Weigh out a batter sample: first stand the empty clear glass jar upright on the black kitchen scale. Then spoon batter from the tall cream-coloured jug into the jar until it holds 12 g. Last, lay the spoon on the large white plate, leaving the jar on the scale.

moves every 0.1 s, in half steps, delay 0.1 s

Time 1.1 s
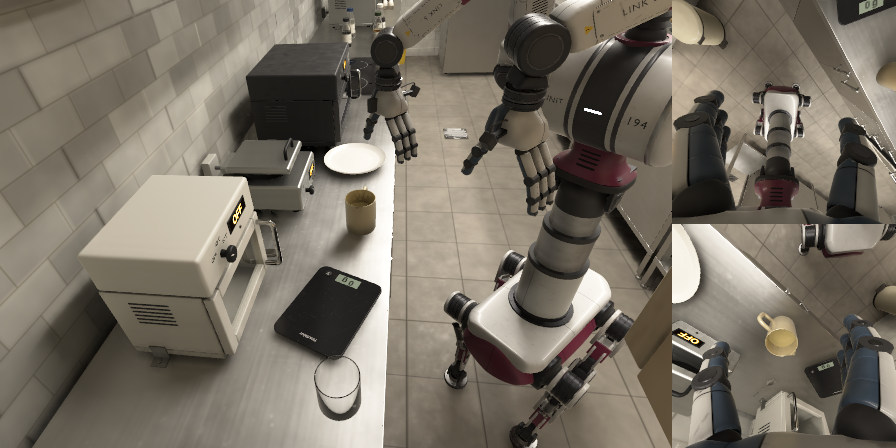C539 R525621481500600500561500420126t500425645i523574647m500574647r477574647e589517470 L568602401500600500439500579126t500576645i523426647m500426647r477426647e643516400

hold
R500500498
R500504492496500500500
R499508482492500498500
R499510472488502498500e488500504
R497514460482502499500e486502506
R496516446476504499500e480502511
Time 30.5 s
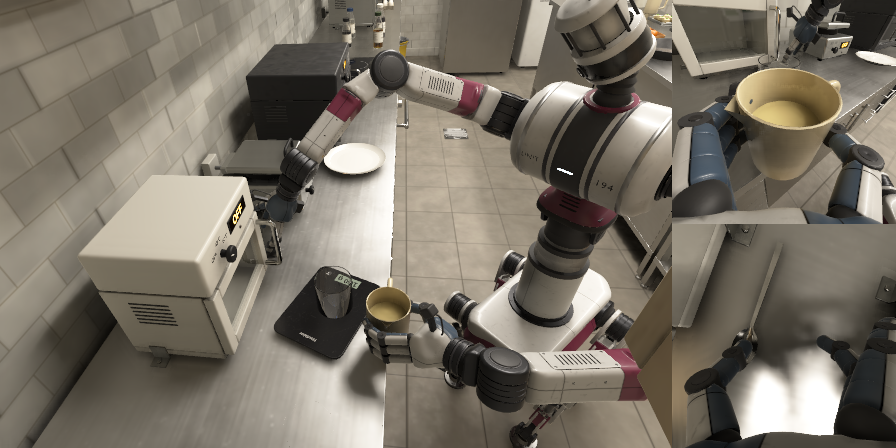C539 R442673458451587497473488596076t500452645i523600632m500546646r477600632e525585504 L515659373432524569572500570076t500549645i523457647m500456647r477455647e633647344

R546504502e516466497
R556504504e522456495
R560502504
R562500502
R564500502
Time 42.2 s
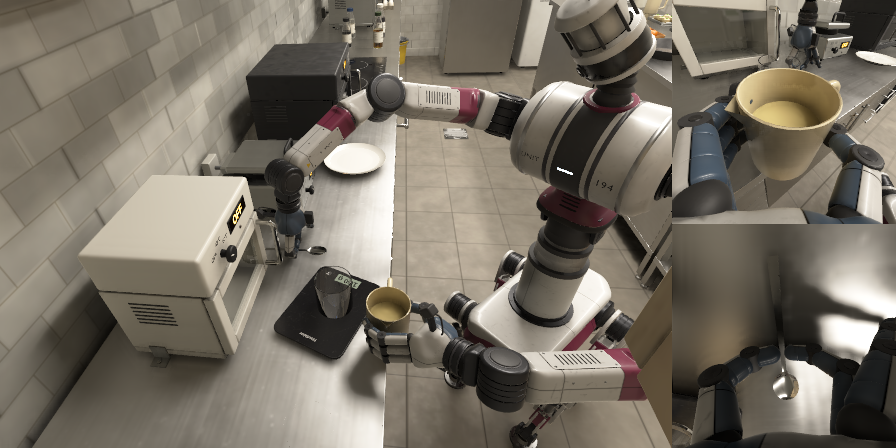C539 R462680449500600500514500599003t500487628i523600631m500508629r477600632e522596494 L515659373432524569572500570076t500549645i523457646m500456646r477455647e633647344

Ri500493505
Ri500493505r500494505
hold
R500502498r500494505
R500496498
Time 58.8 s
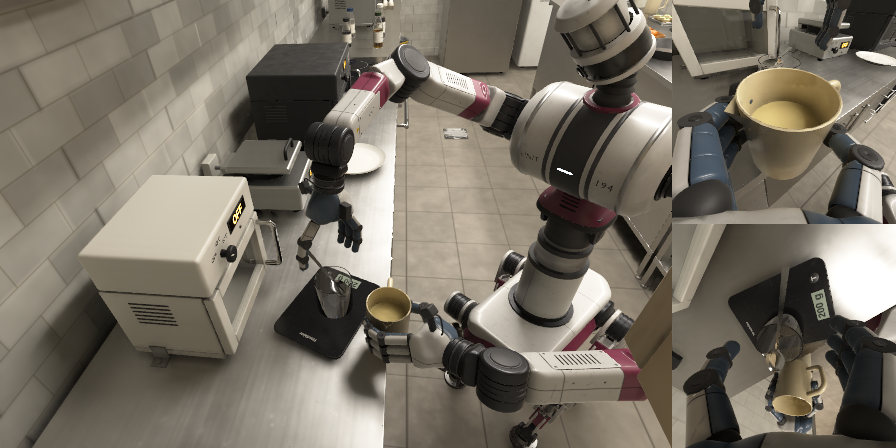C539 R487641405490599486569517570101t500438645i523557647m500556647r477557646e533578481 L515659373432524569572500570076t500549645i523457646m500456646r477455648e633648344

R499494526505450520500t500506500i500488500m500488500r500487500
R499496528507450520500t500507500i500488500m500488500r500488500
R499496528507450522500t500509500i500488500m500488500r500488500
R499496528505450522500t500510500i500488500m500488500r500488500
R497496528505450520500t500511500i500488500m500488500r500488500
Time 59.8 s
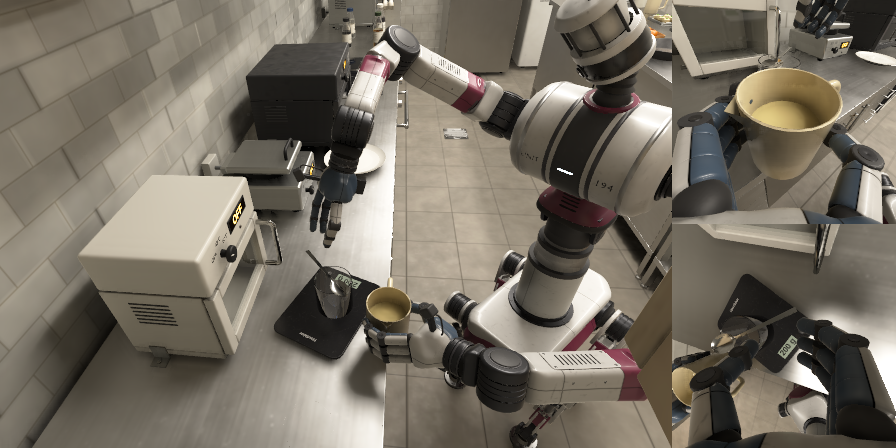C539 R485639420470592476477518596042t500462645i523522647m500522647r477522647e531573506 L515659373432524569572500570076t500549645i523457646m500456646r477455648e633648344

R501502524507452524500t500512500m500498500r500498500e502502546
R507508520507454528500i500499500m500499500r500499500e503500540
R512516514507460534500t500503499i500497499m500497499r500497499e507494532
R516526507507464538500t500503500i500499500m500499500r500499500e507494522
R520530503507466542500t500503500i500498500m500499500r500499500e504496514
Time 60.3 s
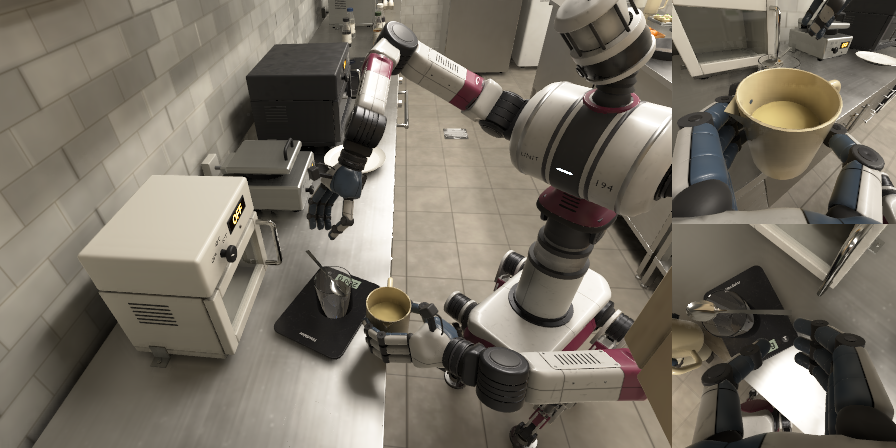C539 R487642424458585467438500579026t500475645i523519646m500518646r477519646e532574517 L515659373432524569572500570076t500549645i523457646m500456646r477455648e633648344

R522532503507468542500t500508498i500497499m500497499r500497499
R522530503507468542500t500501500i500500499m500501500r500501500
R520530501509468542500t500504499i500499500m500499500r500498500
R514526500512470544500t500500501i500502501m500502501r500502501
R508518498516476545500
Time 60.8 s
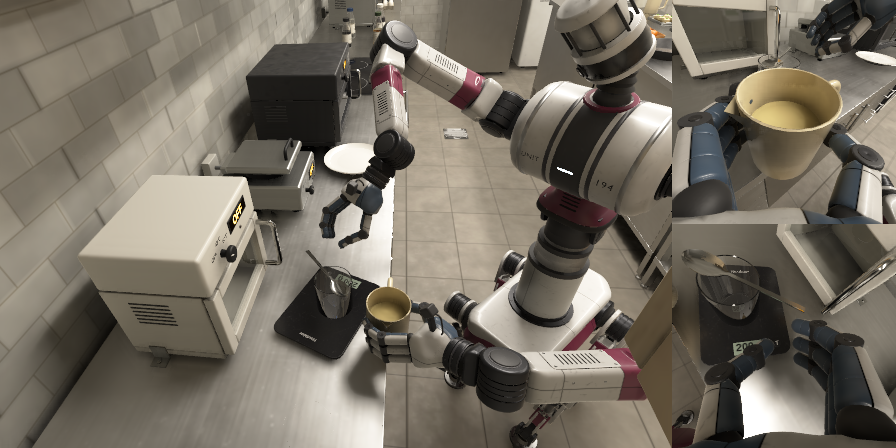C539 R491649425439568459424466556021t500479644i523517646m500518646r477518646e532574520 L515659373432524569572500570076t500549645i523457646m500456646r477455648e633647344

R502510496518482549500
R498506494520486549500
R496506494520488549500
R494504494520488549500e492512448
R494504494520488549500
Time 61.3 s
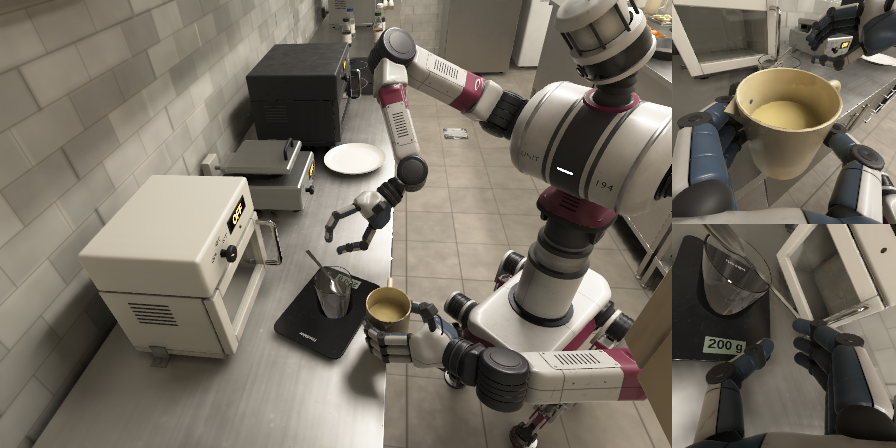C539 R491652424421544458441427535022t500479645i523519647m500519647r477519647e530576511 L515659373432524569572500570076t500549645i523457646m500456646r477455648e633647344

R494506496520488549500
R494506496520488549500
R494506496520488549500
R494506494520488547500
R492506492518488545500
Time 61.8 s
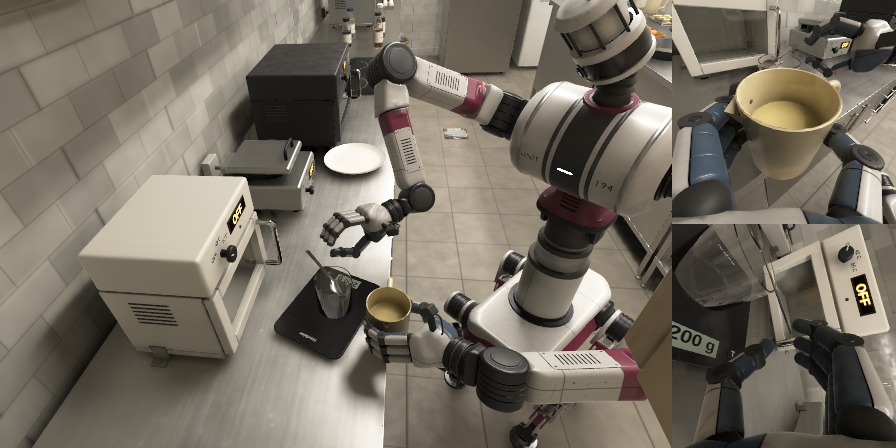C539 R489652422413515454477404514022t500479645i523519647m500519647r477519647e528580497 L515659373432524569572500570076t500549645i523457646m500456646r477455648e633648344

R486504489513492536500
R475502483507496522500
R471502479
R473502479502500502500e498508494
R475500481
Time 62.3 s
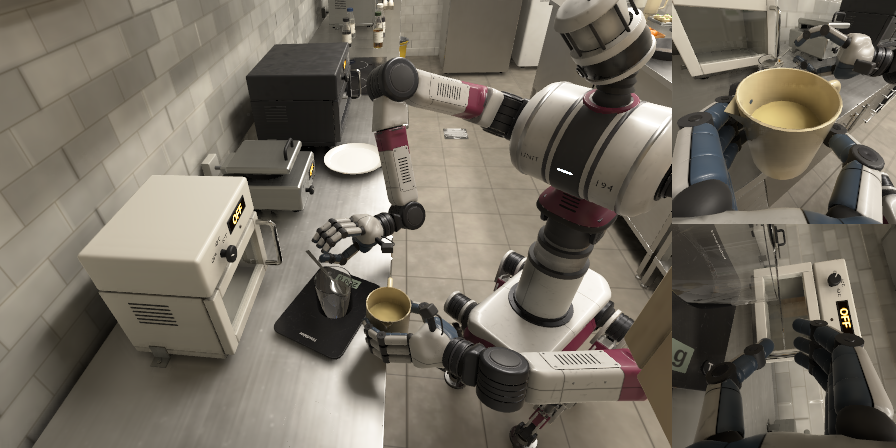C539 R483653418414499450498400504022t500479645i523519647m500519647r477519647e528584487 L515659373432524569572500570076t500549645i523457646m500456646r477455648e633648344

R477498483
R484500487
hold
hold
hold
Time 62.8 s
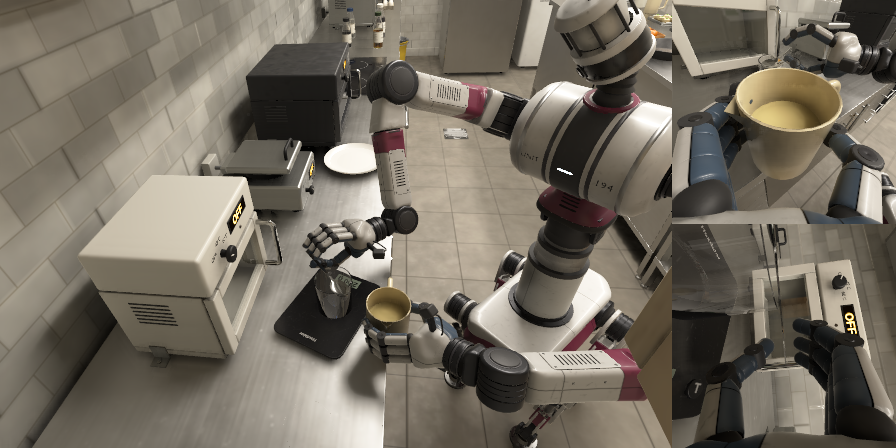C539 R479653414414500450498400504022t500479645i523519647m500519647r477519647e528586486 L515659373432524569572500570076t500549645i523457646m500456646r477455648e633648344

hold
R500500500498500500500t500504500i500496500m500495500r500495500
Rt500505500i500495500m500494500
Rt500505500i500495500m500494500r500494500
Rt500505500i500495500m500494500r500494500
Rt500505500i500495500m500494500r500494500
Rt500505500i500495500m500494500r500494500
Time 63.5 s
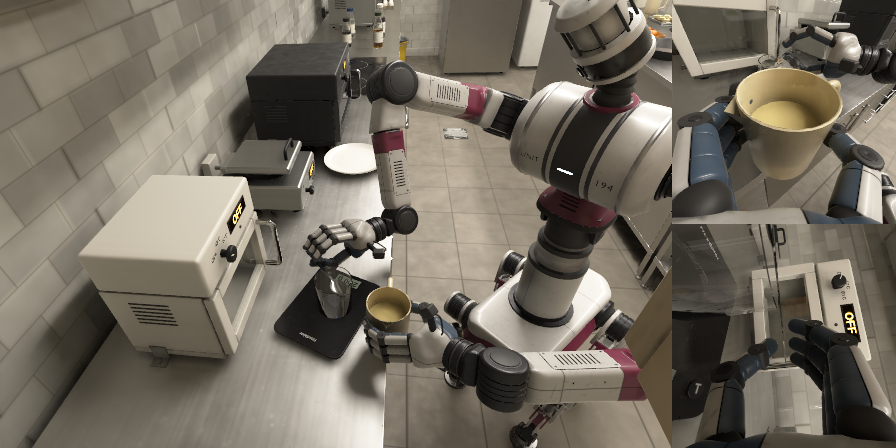C539 R479653414414499450498400505011t500484645i523513647m500512647r477513647e527586486 L515659373432524569572500570076t500549645i523457646m500456646r477455648e633648344

Rt500505500i500495500m500494500r500494500
Rt500505500i500494500r500495500
Rt500503500m500498499
Rt500504498i500498499m500496498r500497498
Rt500509495i500497497m500494497r500495497
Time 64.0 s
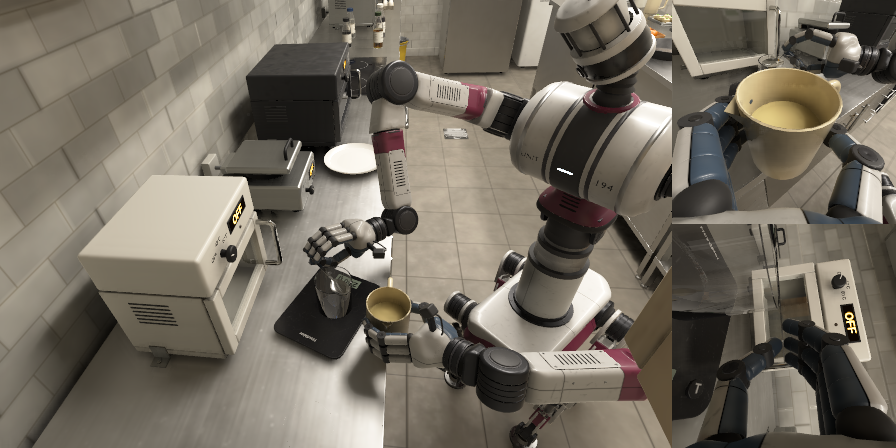C539 R479653414414499450498400505000t500489646i523507647m500507648r477506648e527586486 L515659373432524569572500570076t500549645i523457646m500456646r477455648e633648344

Rt500513493i500495496m500492496r500494496
Rm500493497r500494497
R500496500i500494498m500492497
R500478500
R500458502502498502500t500511495r500493497
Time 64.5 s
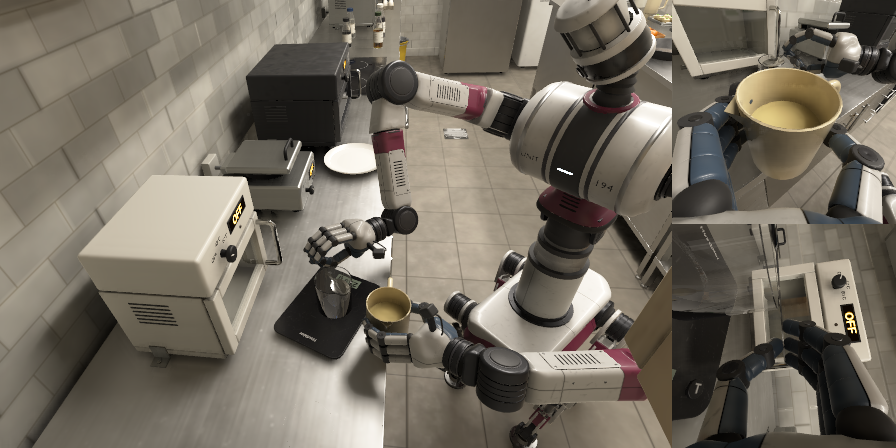C539 R479653414414499450498400505000t500491644i523507646m500506647r477506646e527586486 L515659373432524569572500570076t500549645i523457646m500456646r477455648e633648344

R498440508510496512500
R495430516519494519500
R491422518523492527500
R491420520525490531500 L500498502
R499424516529490531500 L496494512498500494500
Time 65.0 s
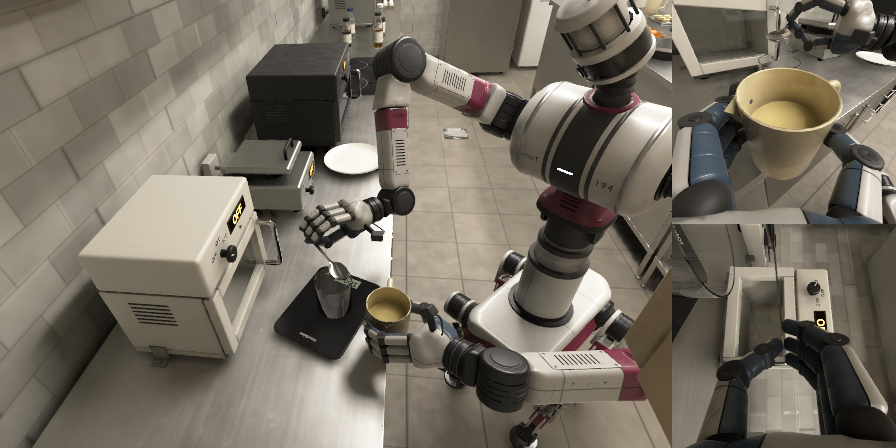C539 R478637417416495446511401493000t500490644i523506646m500506647r477506646e533573491 L515659373432524569572500570076t500549645i523457646m500456646r477455648e633648344

R508430508529492531500e539444515 L491492522496500488500
R528442489529496527500 L489490526496500488500
R545458474527498523500 L489492526496500488500
R557464464527500521500 L489490526494500486500
R557468466525500519500 L489490526494498486500
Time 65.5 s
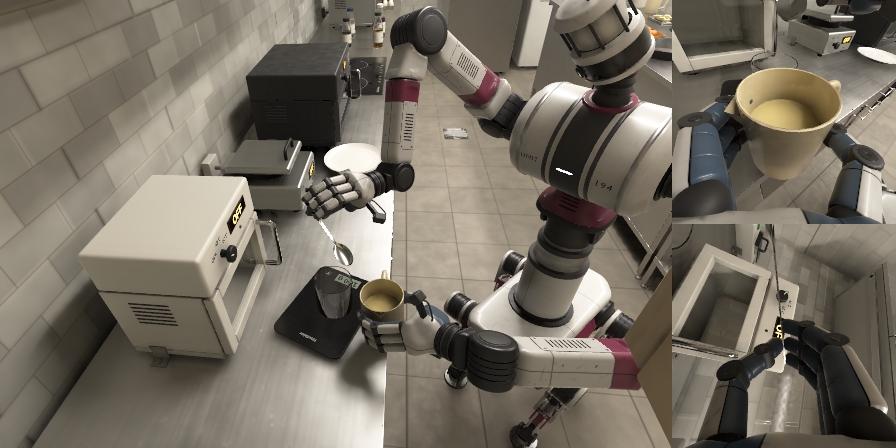C539 R483621416422490438536412469000t500490644i523506646m500506647r477506646e544559491 L513657378435532569572496570076t500549645i523457646m500456646r477455648e630643344

R547474472521500515500 L489490528494498488500e480478509
R533480479516500511500 L491492526496500488500e478480511
R518490487 L491492524496500488500e480478509
L493492518496500490500e482478505
R500500500500500500500 L494494510498500494500
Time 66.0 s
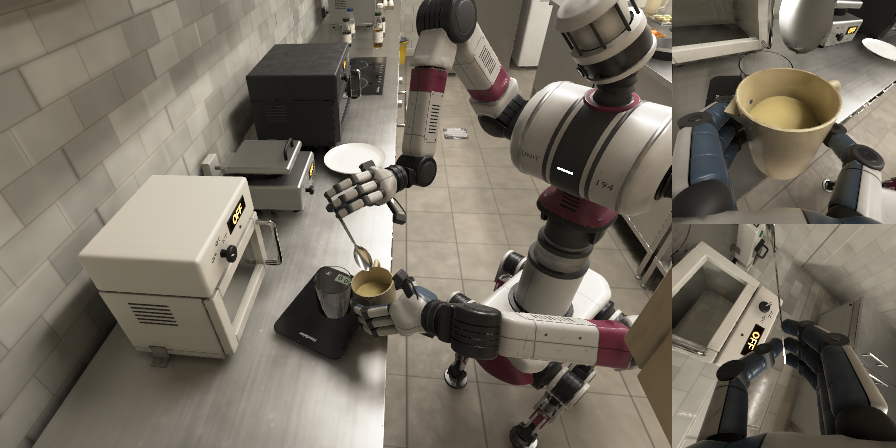C539 R493615409423491437546424454000t500490644i523506646m500506647r477506646e555551482 L510656385439543566570492570076t500549645i523457646m500456646r477455648e625636346

L498496502
hold
hold
R520552487498502500500
R539604473496504500500
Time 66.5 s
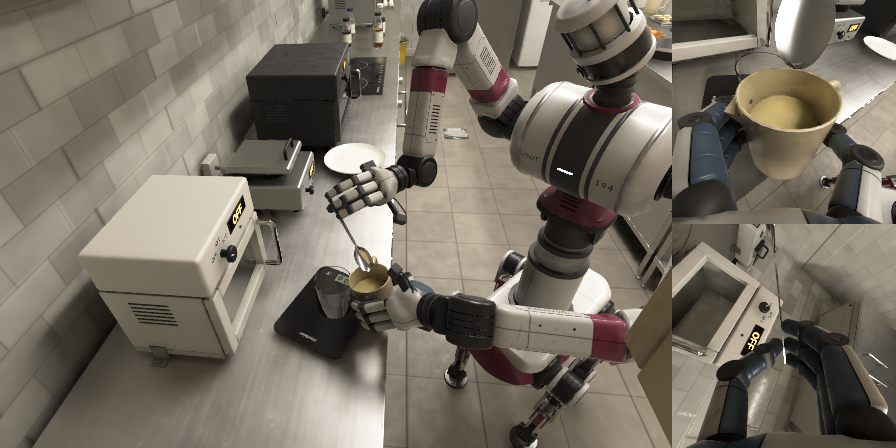C539 R493615409423491437546424454000t500490644i523506646m500506647r477506646e555551482 L509656387440545566570491571076t500549645i523457646m500456646r477455648e624635346

R545620466500502502500
R537598473504500506500e475578425
R525556485
R506520500496500496500
R473504527463500471500 Lt500471496r500516498
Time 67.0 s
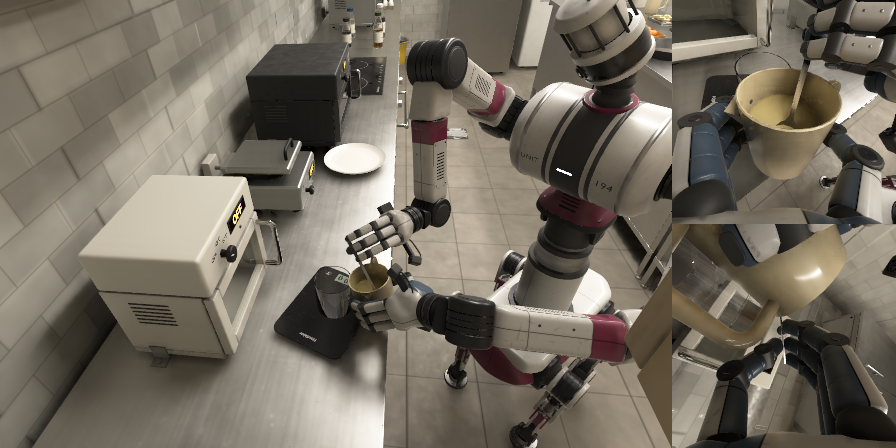C539 R502639403422490438548426453000t500490644i523506646m500506647r477506646e548569463 L509656387440545566570491571076t500549645i523457646m500456646r477455648e624635346

R448504552430500446500
R438504556422500443500
R438498546436500454500
R411492543471500481500
R388484546508500508500 L502498500
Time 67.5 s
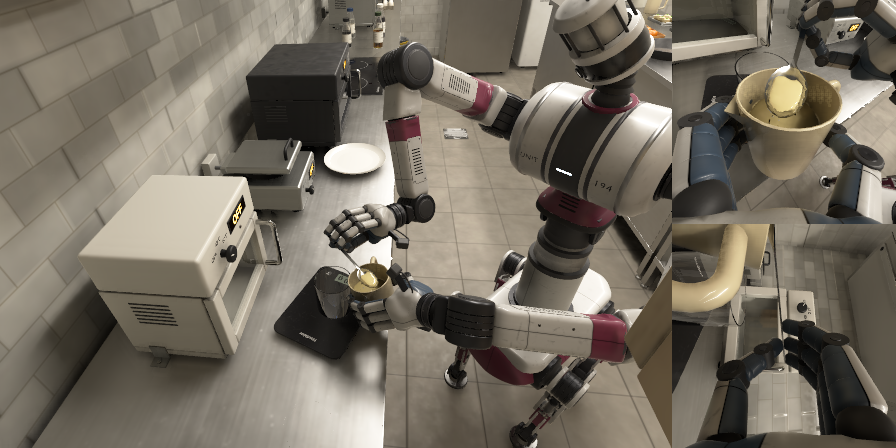C539 R490640413418489444514401499000t500490644i523506646m500506647r477506646e533576483 L509656387440545566570491571076t500549645i523457646m500456646r477455647e624635346

R419462533541500531500e519460521
R472440507564500546500
R513432478574500553500
R529440463574500553500
R531456459564502546500
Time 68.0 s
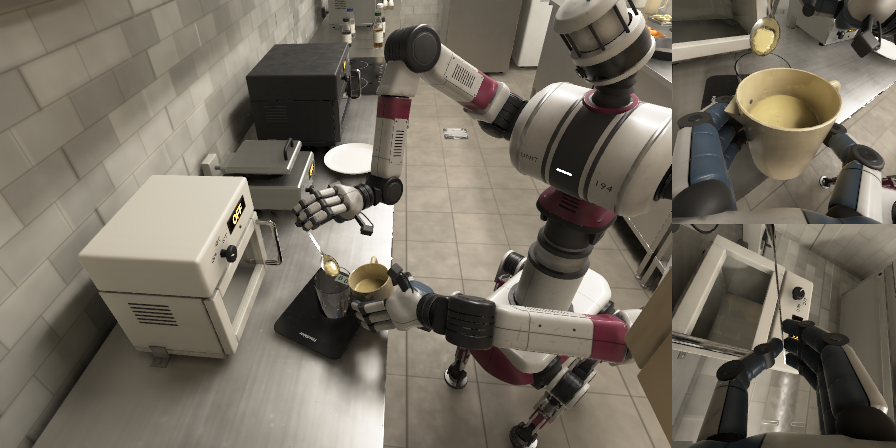C539 R475629418422489439540415464000t500490644i523506646m500506647r477506646e541564484 L509656387440545566570491571076t500549645i523457646m500456646r477455647e624635346

R527466463551502538500
R521476473535502525500
R513486484521502515500
hold
R502500498502500502500
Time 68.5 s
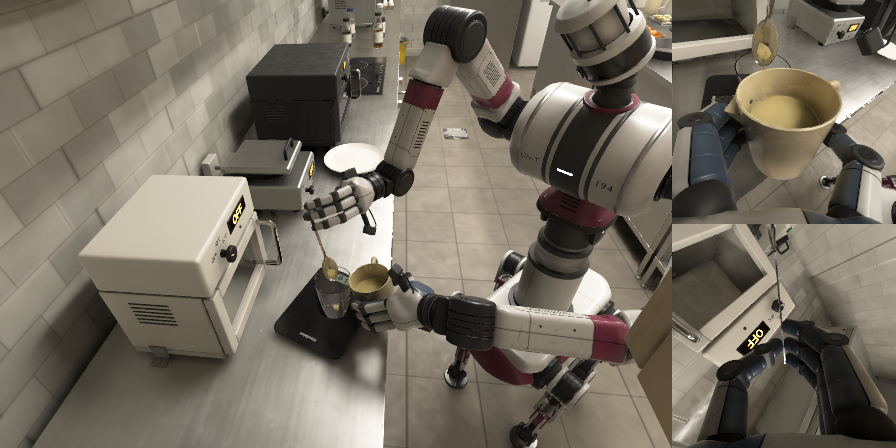C539 R481621409424493436559452435000t500490644i523506646m500506647r477506646e558556470 L510656387440545566570491571076t500549645i523457646m500456646r477455647e624635346

hold
hold
hold
hold
hold
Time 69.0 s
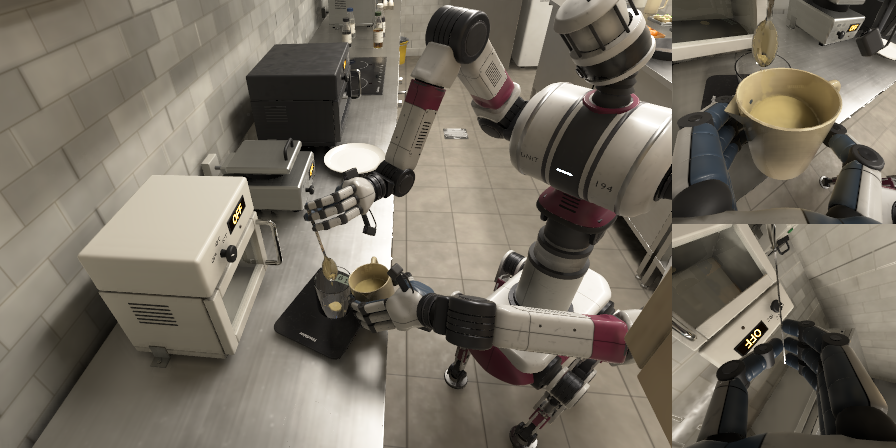C539 R482621409424493436560454435000t500490644i523506646m500506647r477506646e558556469 L509656387440545566570491571076t500549645i523457646m500456646r477455647e624635346

hold
hold
hold
Rm500491496r500494498
hold
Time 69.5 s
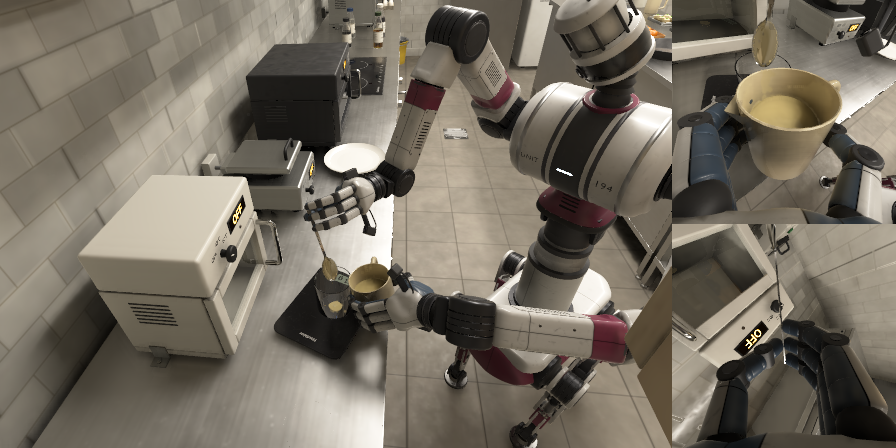C539 R482621409424493436560453435000t500490644i523506646m500506647r477506646e558556469 L509656387440545566570491571076t500549645i523457646m500456646r477455647e624635346

hold
hold
hold
hold
hold
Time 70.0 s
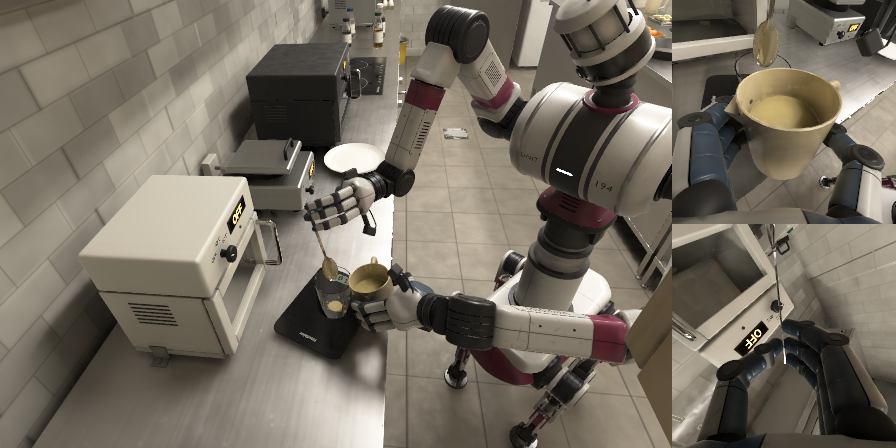C539 R482621409424493436560453435000t500490644i523506646m500506647r477506647e558556469 L509656387440545566570491571076t500549645i523457646m500456646r477455647e624635346

hold
R497478518482500487500
R499460532463500473500
R542464513461500473500e498474554
R591492475469498479500
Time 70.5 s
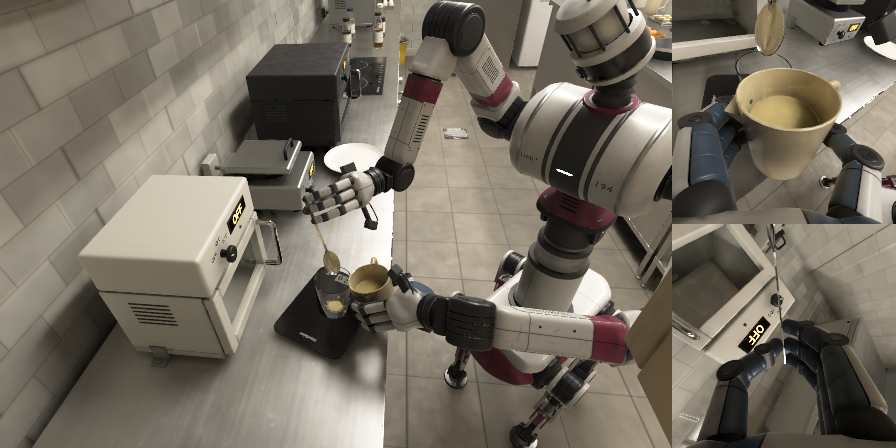C539 R481617412423491437555440442000t500490644i523506646m500506647r477506647e557553476 L509656387440545566570491571076t500549645i523457646m500456646r477455647e624635346

R591550459479498485500
R563602464486500489500
R541618471494500496500
R535598475502500504500
R525556483
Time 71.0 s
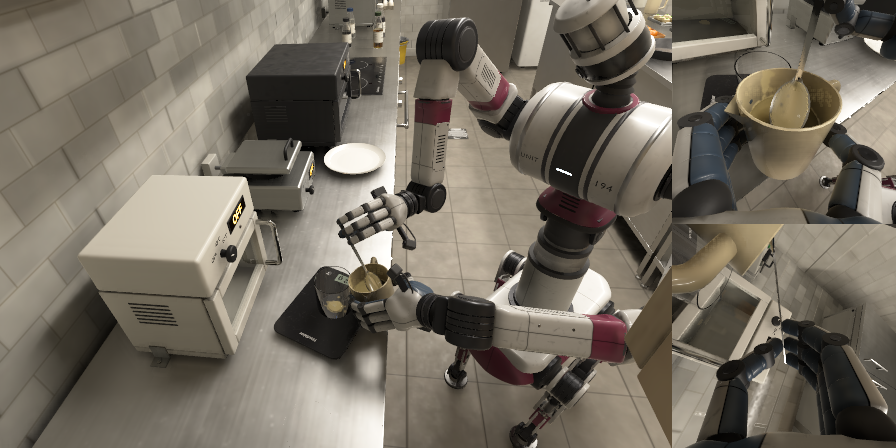C539 R499632405422490438546424454000t500490644i523506646m500506647r477506647e553562466 L509656387440545566570490571076t500549645i523457646m500456646r477455647e624635346

R506520500496500496500
R471506529463498471500
R446504552430498448500
R438502554422500443500e412536607
R440498546436500454500e433526600
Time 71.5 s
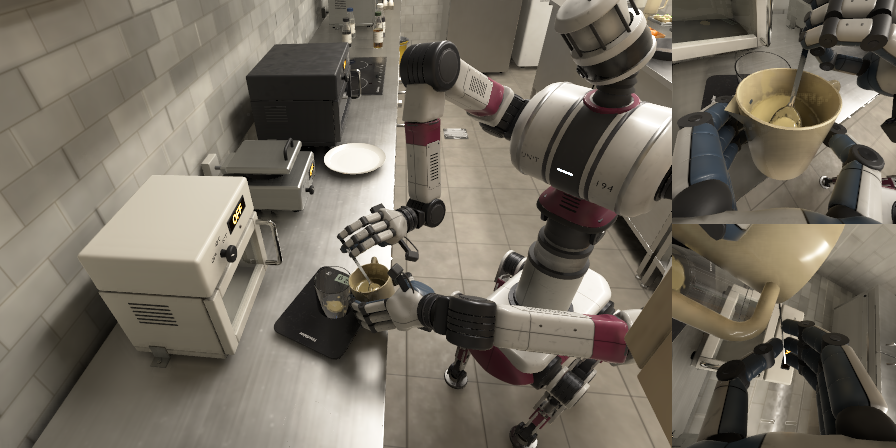C539 R497640408420489441532408475000t500490644i523506646m500506647r477506647e542571469 L509656387440545566570491571076t500549645i523457646m500456646r477455647e624635346

R414492545473498481500e463512577
R388486546508498506500
R417462531541500529500
R472438507564500546500
R513430478574500555500
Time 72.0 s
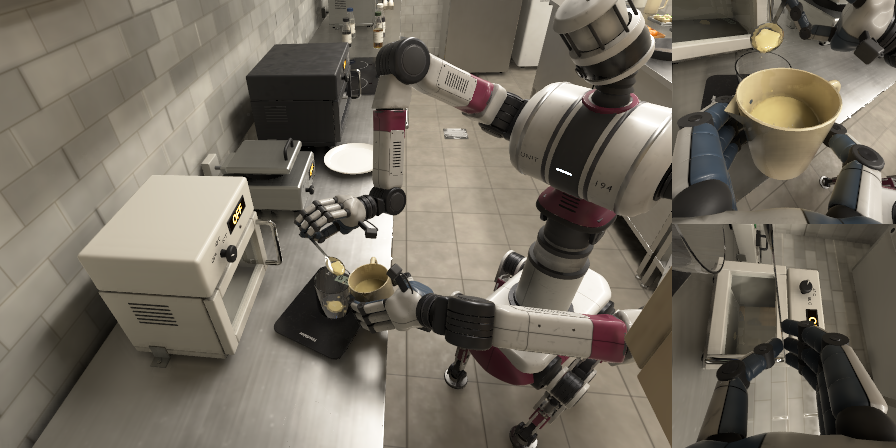C539 R474636420419489442521403489000t500490644i523506646m500506647r477506647e535571486 L509656387440545566570491571076t500549645i523457646m500456646r477455647e624635346

R529442463574502555500
R531456459564502548500
R529464463551502536500
R521476473535502525500i500496498r500492497
R513488484521502515500
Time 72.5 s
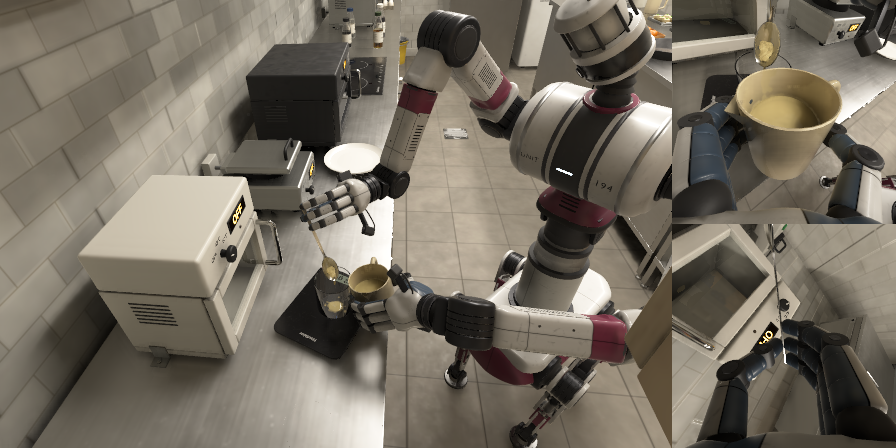C539 R480622411424492436557444440000t500490644i523506646m500506647r477506647e556557469 L509656387440545566570491571076t500549645i523457646m500456646r477455647e624635346

R506496492
R502498498502500502500
hold
hold
hold
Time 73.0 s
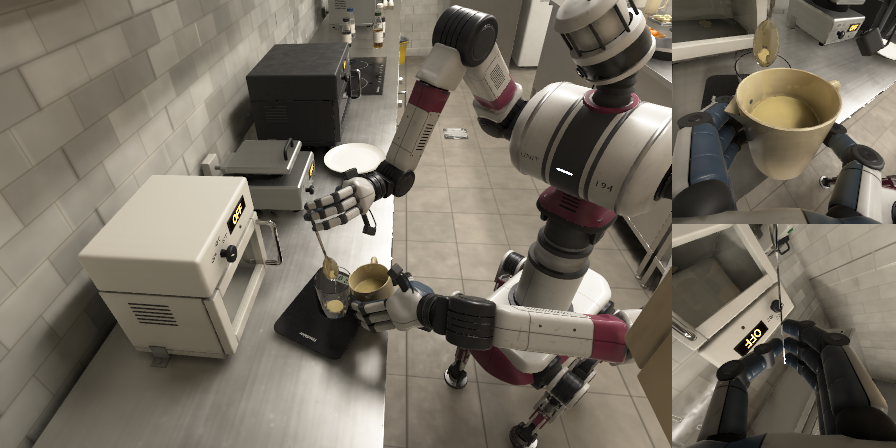C539 R482620409424493435560454435000t500490644i523507646m500506647r477506647e561556465 L509656387440545566570491571076t500549645i523457646m500456646r477455647e624635346

hold
R497478520482500487500e483486543
R499460532463500473500
R542466511461500471500
R591494475469500477500
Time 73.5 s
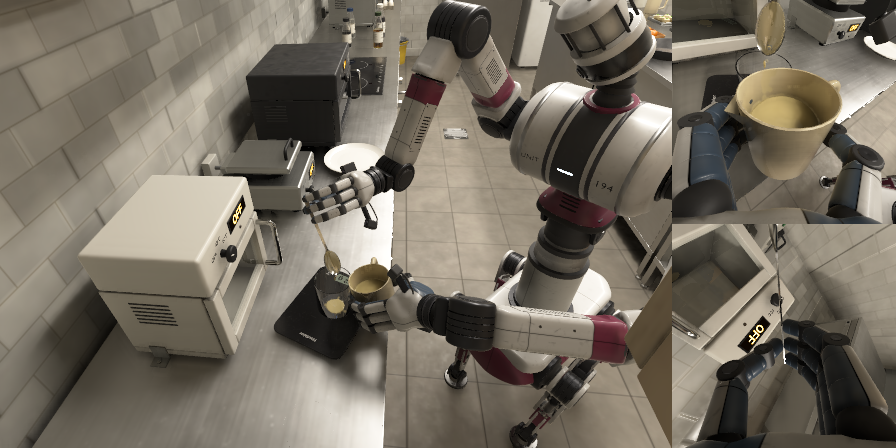C539 R481617413423491437555440442000t500490644i523507646m500506647r477506647e559553473 L509656387440545566570491571076t500549645i523457646m500456646r477455647e624635346

R593550457477500485500
R563600464484500491500
R539618473496498496500
R535600475504498502500
R527556483
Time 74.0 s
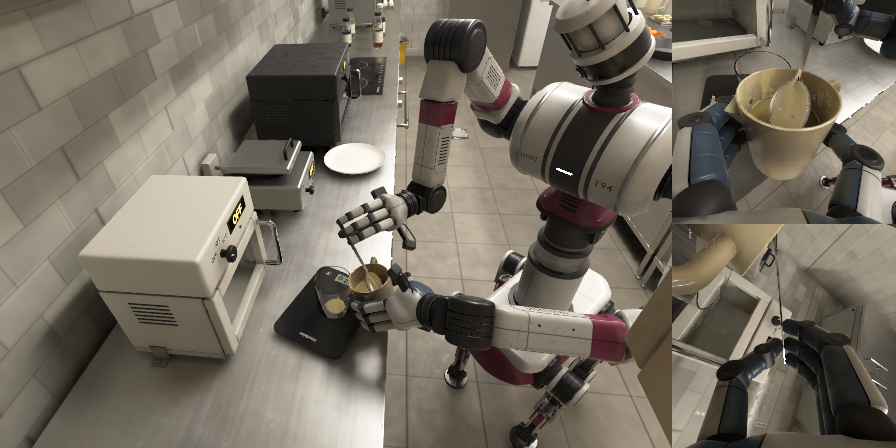C539 R499632405422490438546424454000t500490644i523507646m500506647r477506647e556562463 L509656387440545566570490571076t500549645i523457646m500456646r477455647e624635346

R506520500496500498500
R471504529463500473500
R446504552428500446500e407522593
R438502554422500443500e404530609
R438498546436498456500
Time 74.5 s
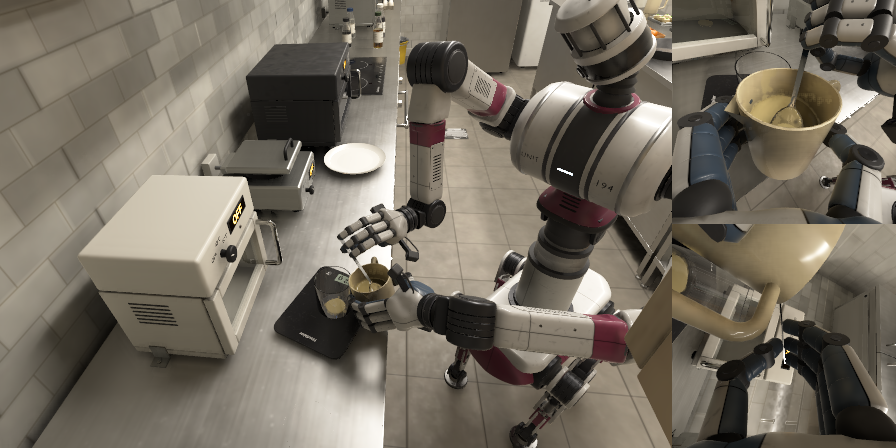C539 R497639408420489441531408475000t500490644i523507646m500506647r477506647e545570467 L509656387440545566570491571076t500549645i523457646m500456646r477455647e624635346

R414492545471498481500
R388486546508500506500
R417462531541500529500
R472438507564500546500
R513430478574500555500
